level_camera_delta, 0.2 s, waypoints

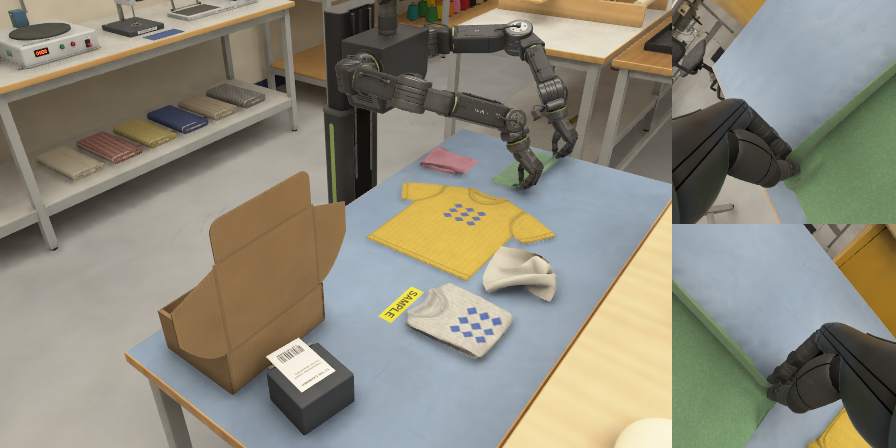R 517 860 1500, -14 98 10, 81 18 -56, 0, tips 13 30 104, 19 39 104, 4 39 104, -11 38 103, -23 40 92. L 667 859 1675, -13 98 12, -69 -17 70, 0, tips 12 -31 105, 15 -41 105, 4 -42 105, -11 -38 103, -24 -40 91. Base. Camera 882, -2 55 84, 100 4 0

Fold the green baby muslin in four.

R504501497500501500500t500503498i499507500m499509500r500511501l498509500 L503501498501500499500t502497498i502496500m499493499r499487501l498489501
